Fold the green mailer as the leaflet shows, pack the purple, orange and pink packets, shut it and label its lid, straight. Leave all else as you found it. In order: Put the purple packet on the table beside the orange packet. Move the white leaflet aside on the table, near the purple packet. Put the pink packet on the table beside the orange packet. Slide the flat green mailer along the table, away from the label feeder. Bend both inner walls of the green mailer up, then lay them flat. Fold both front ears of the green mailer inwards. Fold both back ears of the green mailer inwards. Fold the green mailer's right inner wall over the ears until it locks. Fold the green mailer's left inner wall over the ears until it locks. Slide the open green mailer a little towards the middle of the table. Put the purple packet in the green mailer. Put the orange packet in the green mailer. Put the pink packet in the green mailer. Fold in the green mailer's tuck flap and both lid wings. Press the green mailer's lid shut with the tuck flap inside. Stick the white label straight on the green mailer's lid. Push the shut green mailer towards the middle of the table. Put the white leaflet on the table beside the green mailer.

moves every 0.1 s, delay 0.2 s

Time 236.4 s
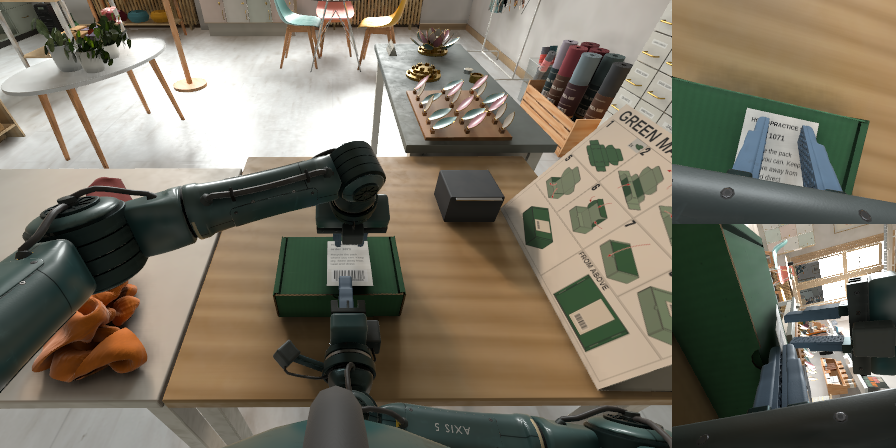C543 R505610337499507600500400507000e580604271 L507612358500594534600500501030e438561310 E500543

R500496499500500500500
R500497494
R501499487 L500509499
R501500483e502502495
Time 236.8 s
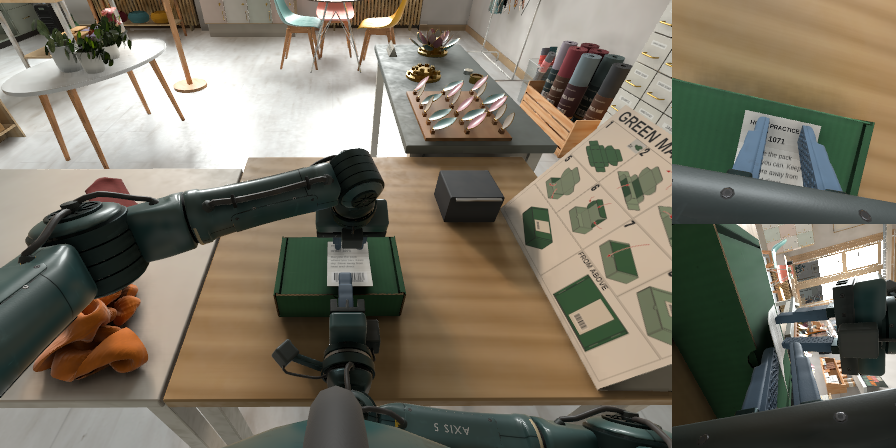C542 R505609337500507600500400507013e580604272 L507614359500594535600500501030e438562310 E500543

R504499484499500500504 L500507499
R520496490495500500500 L500497499
R538493495491500500508 L500487495
R546491496489500500500 L501486480
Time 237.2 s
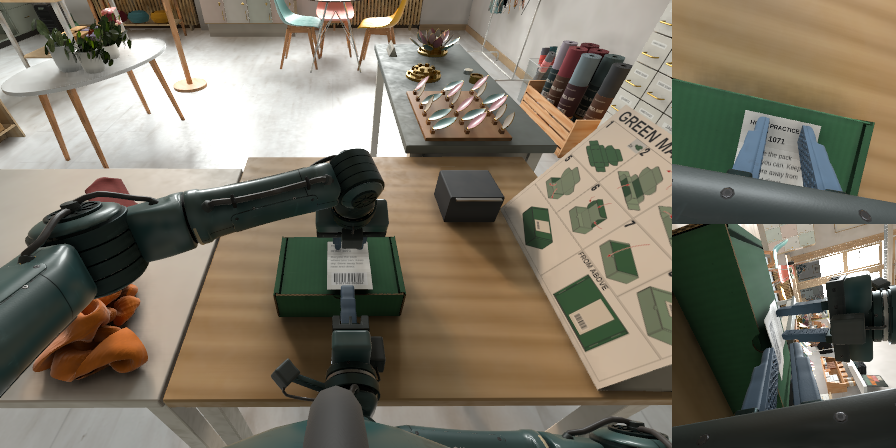C543 R507608330499509600500400509017e581605269 L507613358500594535600500501030e438562310 E500543

R547491496489500500504e544477493 L500496465e489501498
R546491497489501500500e544472494 L499507474
R546491497489501500504 L500512491
R546492496489500499500 L500513500
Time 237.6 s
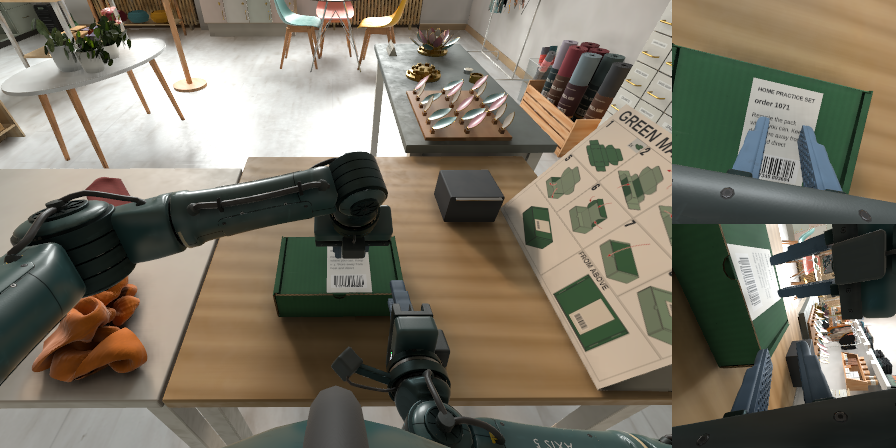C543 R527604328499525597500403525025e599598265 L507610348500594534600500501030e435562310 E500543

R543493496489500499500 L500512500
R527495498 L500508500
L500506500
L500496499
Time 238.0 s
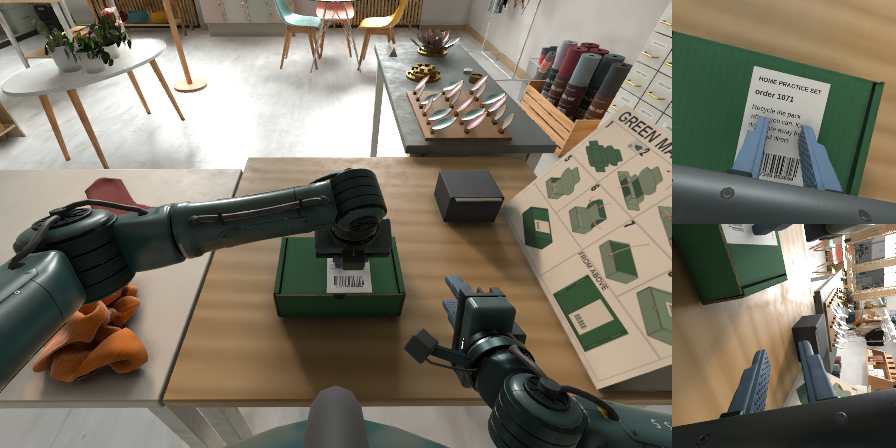C542 R546601326500540592499408540029e618583260 L507614348500594535600500501030e435564309 E500543

L500486496
L500486481500500500500
L500496467
L500507476
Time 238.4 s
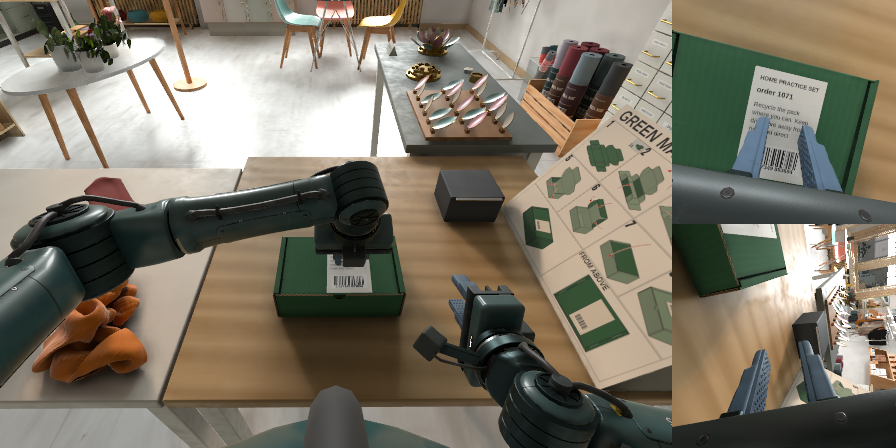C543 R546601326500540591499409540029e620580259 L507610346500594534600500501030e435563309 E500543

R500500500 L500512492
L500513499
L500512500
L500508500
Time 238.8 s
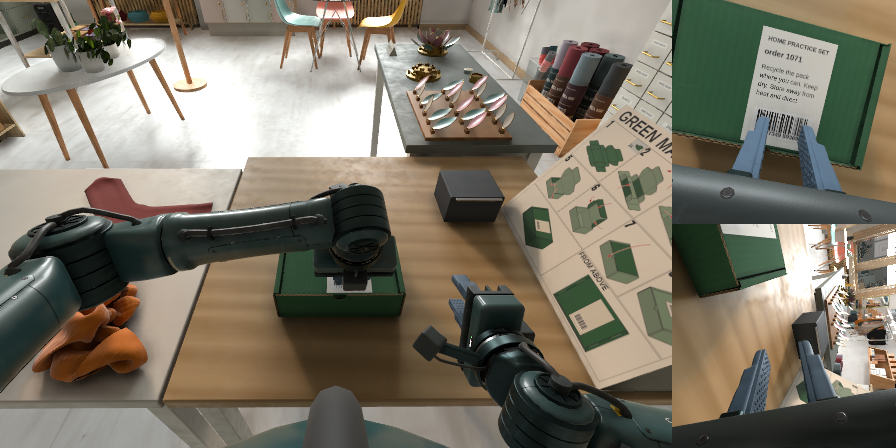C543 R546601326500540592499409540029e620580259 L507613337500594534600500501030e433565308 E500543

R500501500499500500500 L500504500
L500488501e500490504
L500471502
R500499500 L500474502
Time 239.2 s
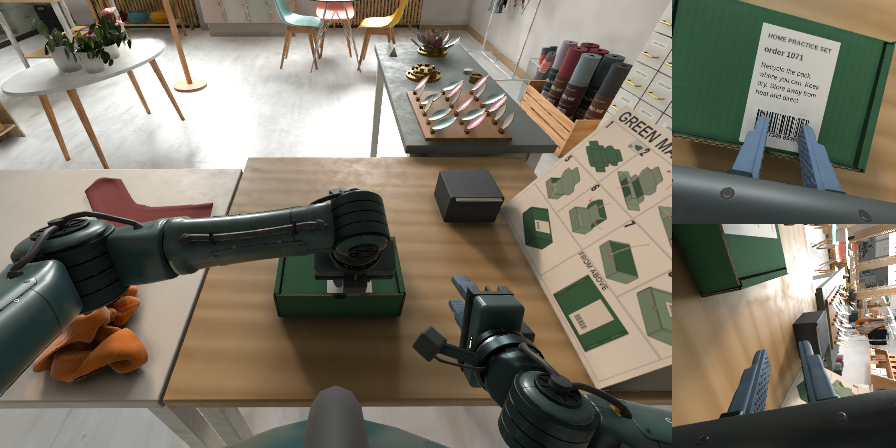C543 R546601326500541591499409541029e620580259 L507614337500594534600500501030e433566308 E500543

L500491500
L500499500
hold
hold
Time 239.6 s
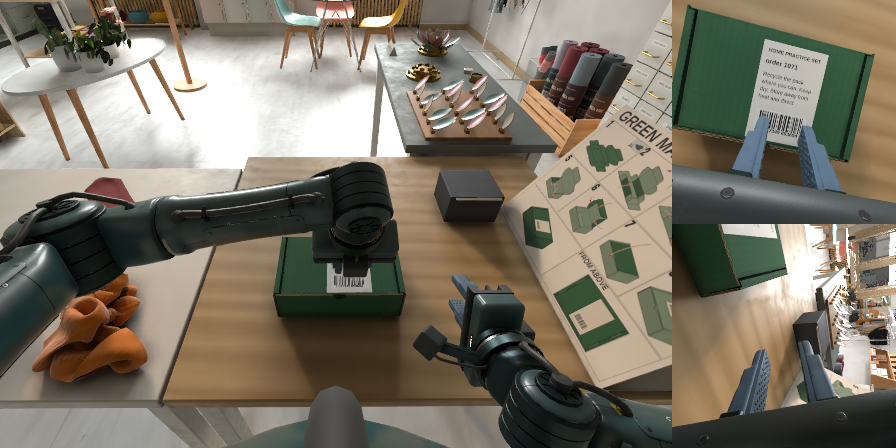C543 R546601326500541591499409541029e620580259 L507606338500594534600500501030e433562309 E500543

hold
R501501500
hold
R500501500
R500501500
hold
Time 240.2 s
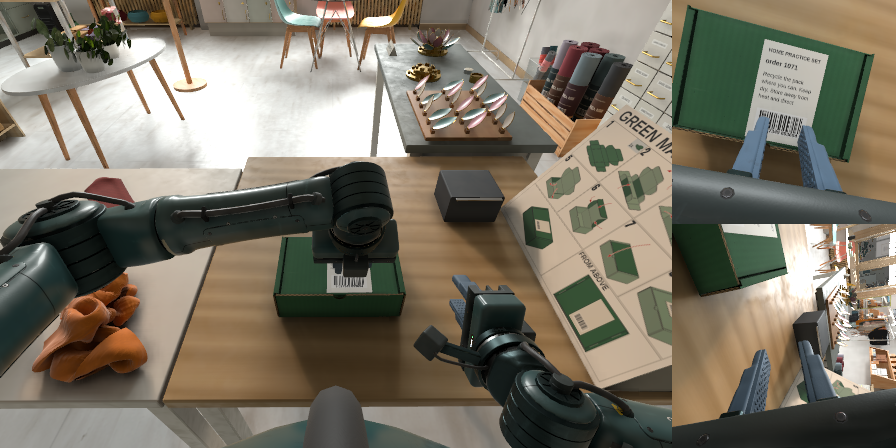C543 R547601326500541591499409541029e620580259 L507606338500594534600500501030e433562309 E500543

hold
L495499483495500500532
L490500468490500500540
L489512469491500500540
L491525476493500500535
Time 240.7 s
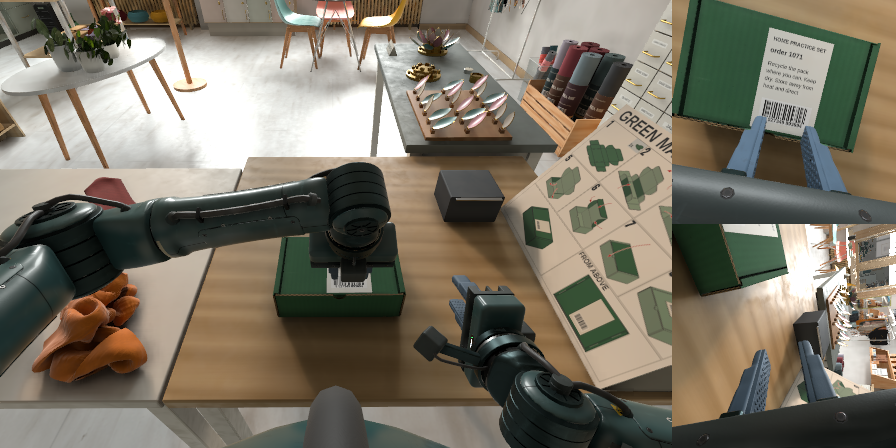C543 R547601326500541591499409541029e620580259 L505605333500596529600500501040e432562309 E500543

L495534488496500500500
L499536499
L500524514
L500508527e503495503
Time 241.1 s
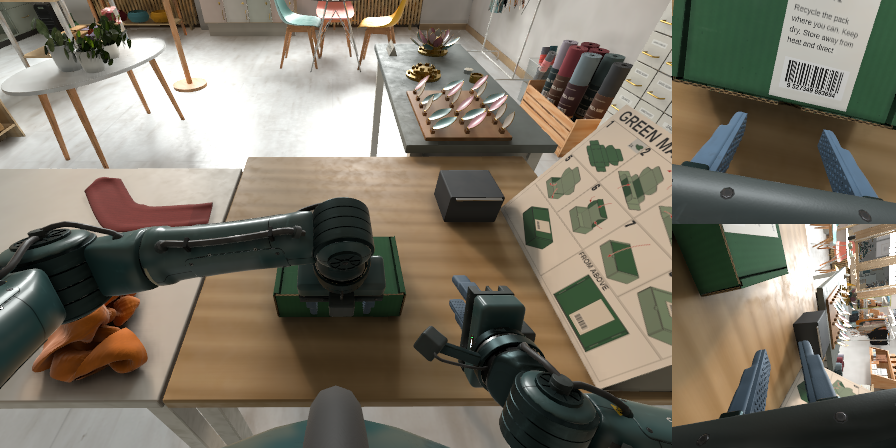C543 R547601326500541591499409541029e620580259 L502617325500598521600500501076e428568306 E500543

L500500533
L500500533
L499500533500500500500
L499500533
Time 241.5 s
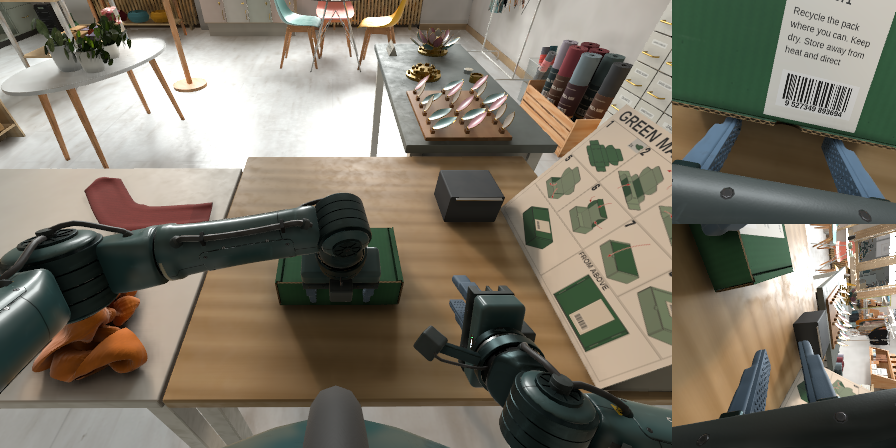C543 R547601326500541591499409541029e620580259 L502621336500598521600500501080e430569306 E500543

L500500533
L500500533
L500500533
L500501533
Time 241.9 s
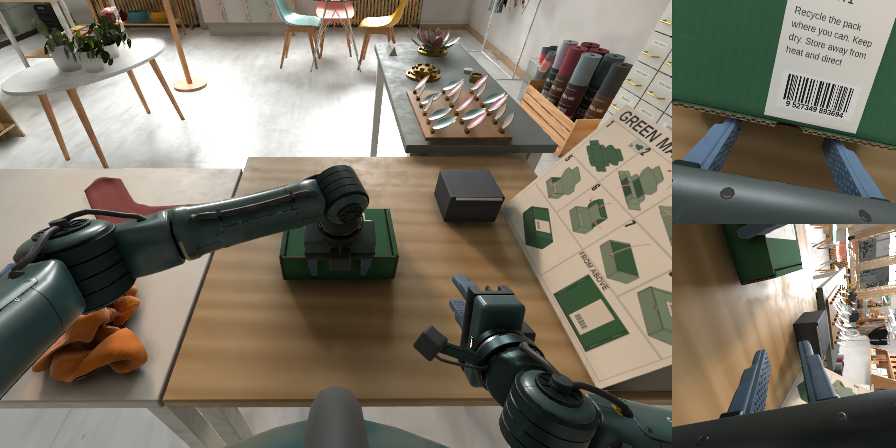C543 R547601326500541591499409541029e620580259 L502621351500598520600500501080e434567308 E500543

L500501533
L500497529e516489504
L500481511
L500464494
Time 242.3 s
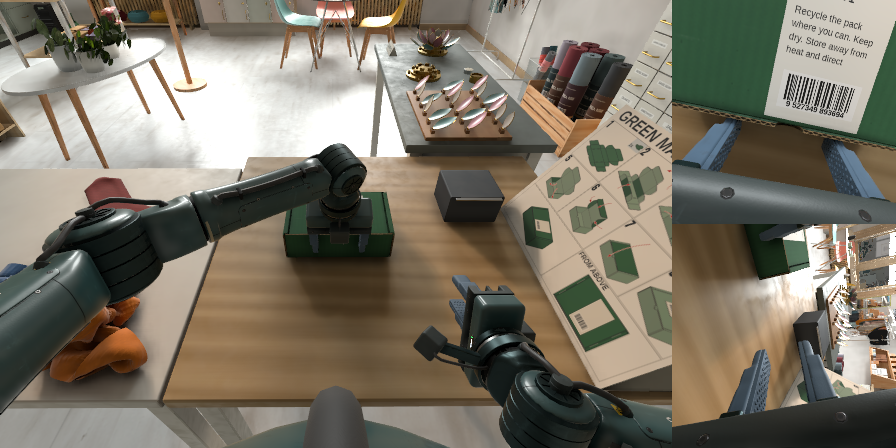C543 R547601326500541591499409541029e620580259 L502622365500598520600500501080e441564309 E500543

L500453490
L499453495
L500471498
L500491499
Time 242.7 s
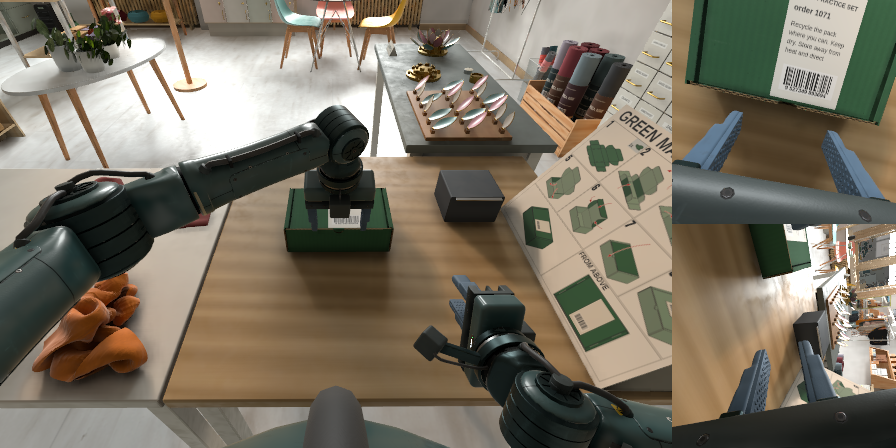C543 R547601326500541591499409541029e620580259 L502605365500598521600500501080e441557311 E500543

L500500500
hold
R502497503500501501505 L497500499500500500495
R512484519498503506500 L477499492501500500500
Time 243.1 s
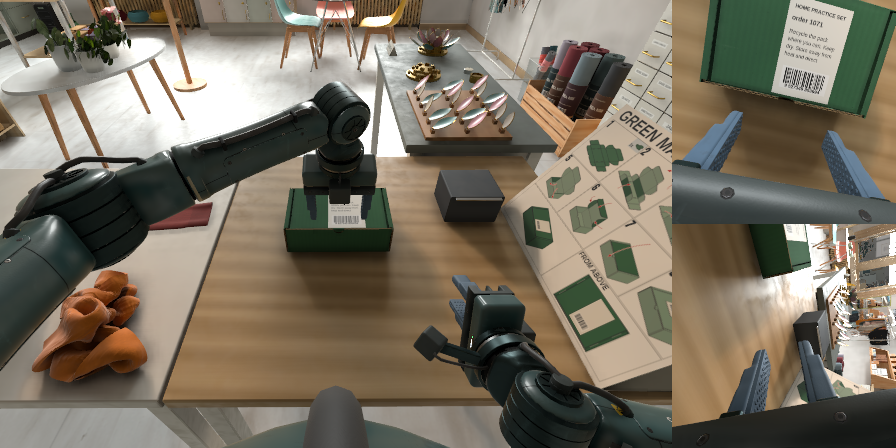C543 R547601326500541591499409541029e620580259 L502600364500598521600500501080e440554312 E500543

R522470535495506512505 L455498485502500500490e449503492
R527462540493509516500 L445497482502500499500e440501487
R531461537492510518505 L445496480502500500494
R537461529491511520500 L446496480502500500500
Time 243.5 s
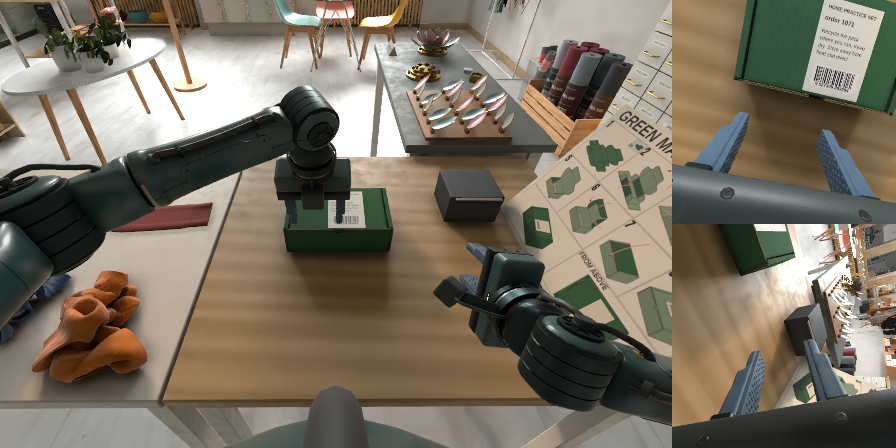C543 R553592336501546589514412545040e623574261 L489600360500597523600500501069e429555310 E500543

R542461519490513523506 L446497481502500500495
R546462510489515526500 L445497481502500500500
R548463503488515527504 L445497480502500500494
R549466499487516528500 L445496481502500500500e454491461
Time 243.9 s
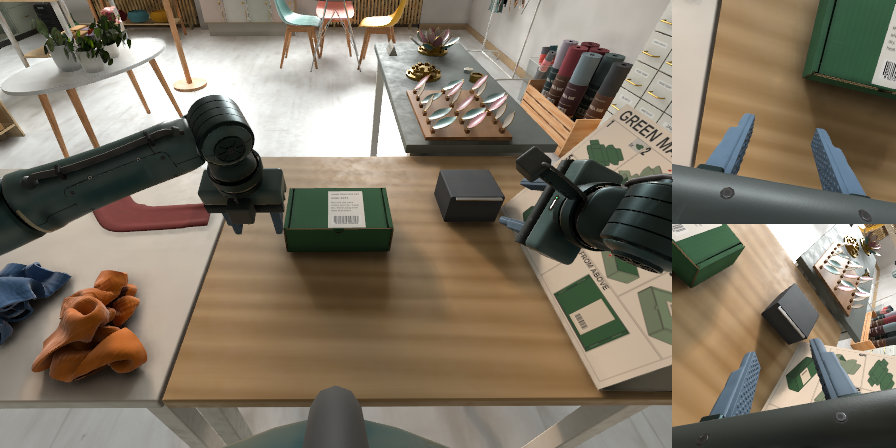C543 R570574347499558582549429550051e629559260 L465598351500596527600500500057e404555301 E500543

R550469497487516529500 L446496481502500500494
R551474496487516530500 L446496481503500500500
R552479494487516530500 L446496481503500500495
R552484493488516529500 L446496482502500500500
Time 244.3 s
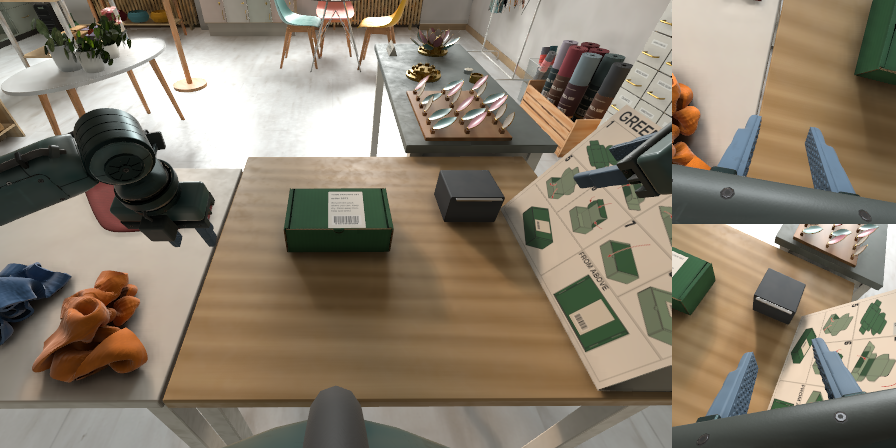C543 R593559347490570571584468544055e635543248 L441596343501595531600499500045e384553284 E500543

R554488492488517529500 L450497483502500500500
R555495493487517529500 L469498489
R556504496488515528500 L490499496
R553522500489513524500
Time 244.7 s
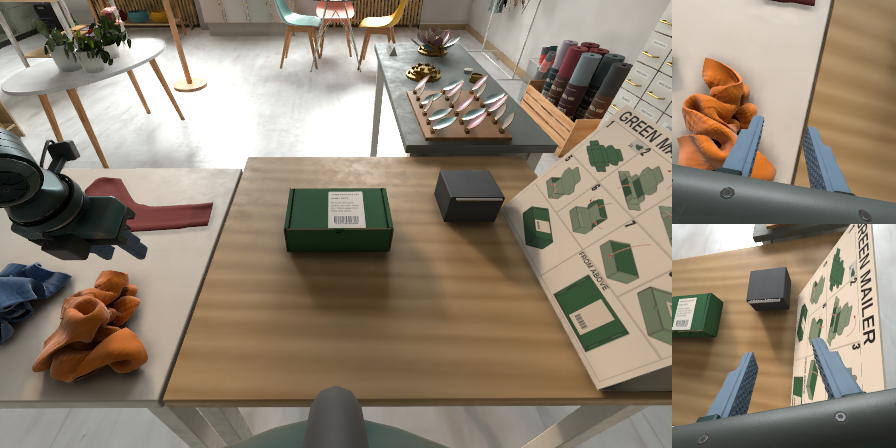C543 R617552344473574562596517522055e636535239 L419594335501594534600499500040e371547261 E500543

R546533501492511519500
R527524501495506510500
R509508500
hold
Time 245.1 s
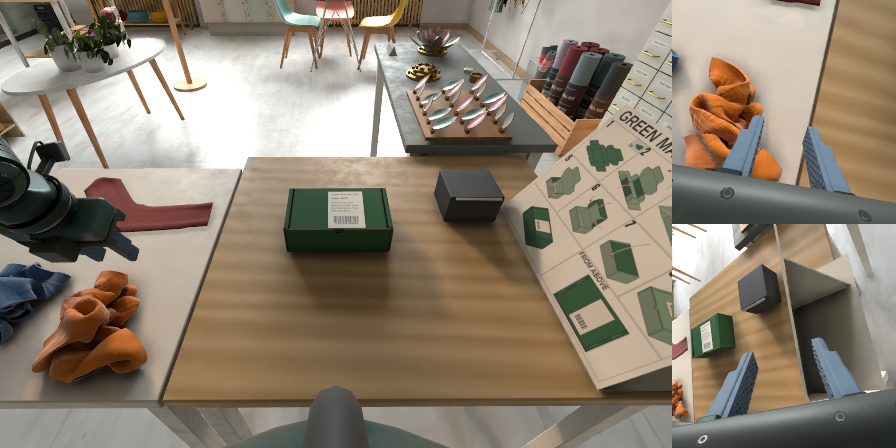C543 R638561343459571558587550501055e636538242 L418594335500594534600500500040e370546259 E500543

R499500500500501499500
hold
R500500500500500500500
R500501501
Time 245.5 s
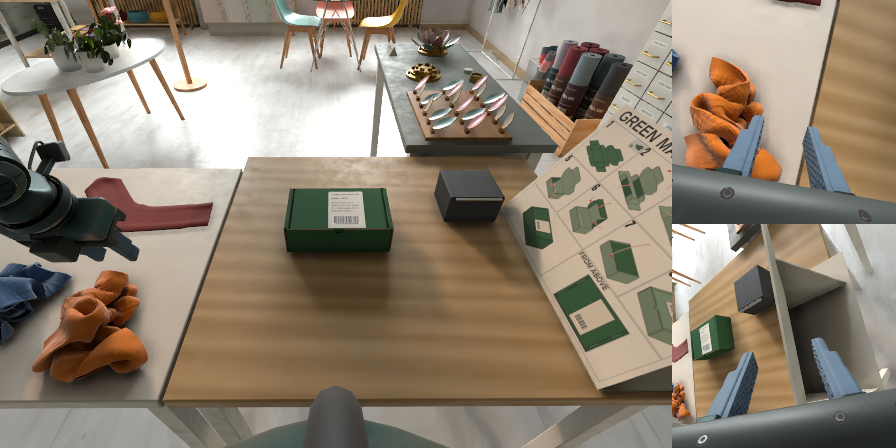C543 R639562343459571557587550500055e636539243 L418594335500594534600500500040e370546259 E500543

R496506506
R493513511500500500494
R491516513
R491516512500500500490
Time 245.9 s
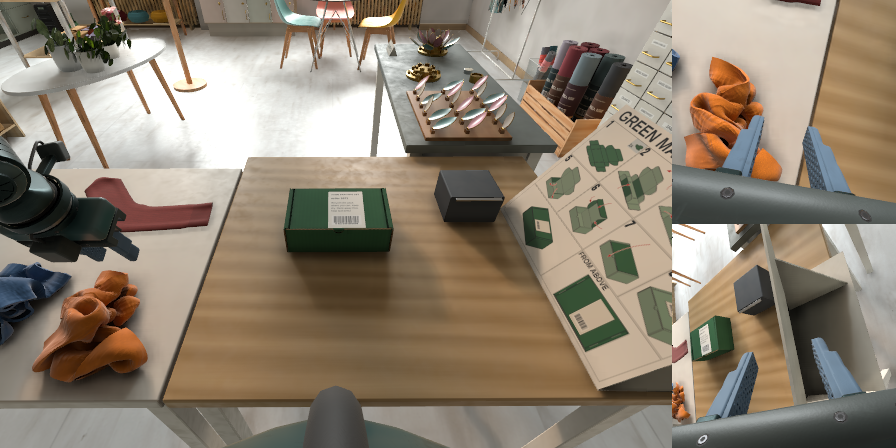C543 R637564345459571557587550500054e636540244 L418594335500594534600500500040e370546259 E500543

R491515512
R492514512e498506507
R495509507
hold
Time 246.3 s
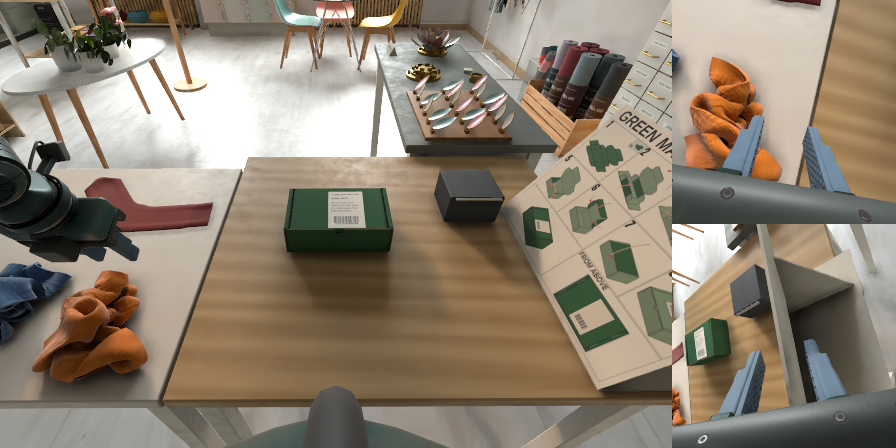C543 R634571351459571557587550500040e635545248 L418594335500594534600500500040e370546259 E500543

hold
R500500500500500500460
hold
hold
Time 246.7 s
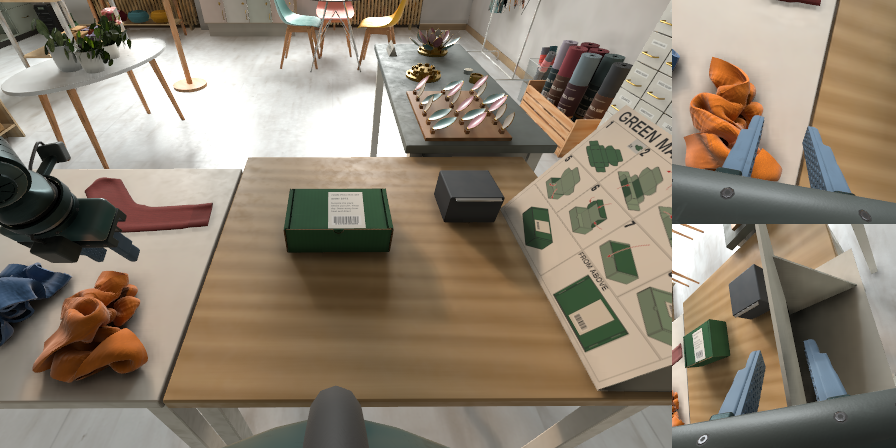C543 R633572352459571557587550500040e635545249 L418594335500594534600500500040e370546259 E500543

hold
hold
hold
hold
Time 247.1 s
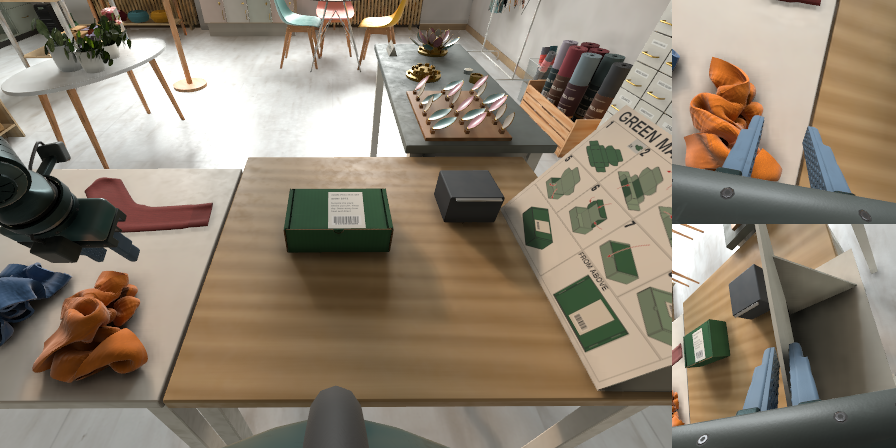C543 R633572352459571557587550500007e635545249 L418594335500594534600500500040e370546259 E500543

hold
hold
R500499500
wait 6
R500498500
hold
hold
hold
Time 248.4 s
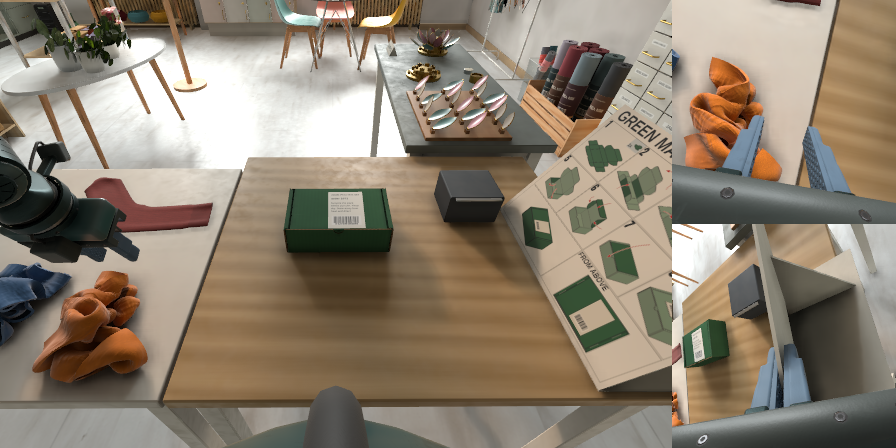C543 R633572352459571557587550500003e634545249 L418594335500594534600500500040e370546259 E500543

R502483492
R504470483
R505473470501496500500
R500485462501491501500
R487493466500485501500
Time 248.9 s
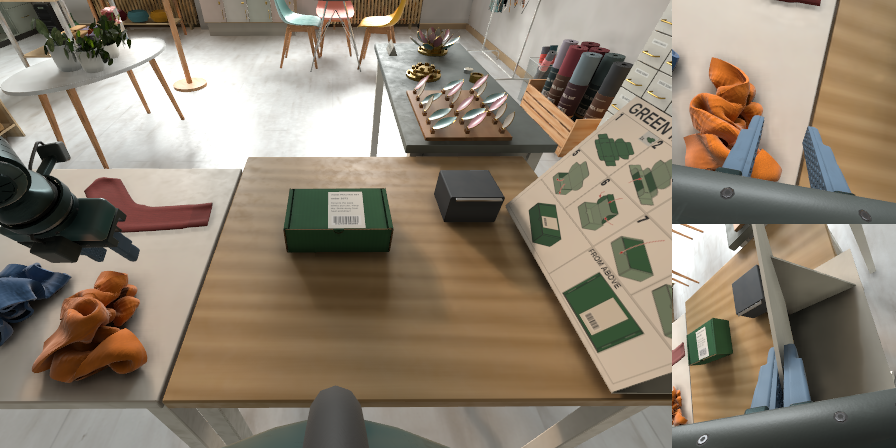C543 R634566348459571557587550500003e635542246 L418594335500594534600500500040e370546259 E500543

R472495476499481500500
R464498485499479500500
R462498491500478501500
R462498496501478501500
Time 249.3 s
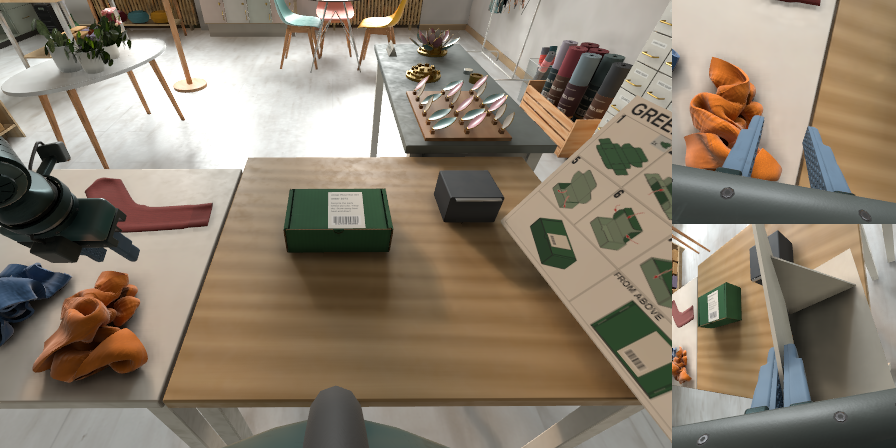C543 R628562335448571547585550518003e636534237 L418594335500594534600500500040e370546259 E500543

R461498499501479501500
R459498500500479501500
R457499501500479501500
R456499503501480501500e491519533
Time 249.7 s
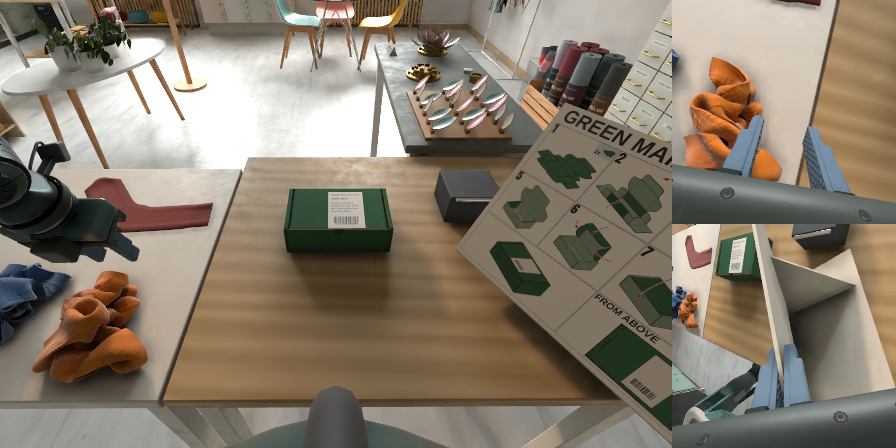C543 R611561332436572527574550545003e635541245 L418594335500594534600500500040e370546259 E500543

R456499504500480502500e489514533
R455499505500481502500
R454500506500482501500
R455501505500484501500
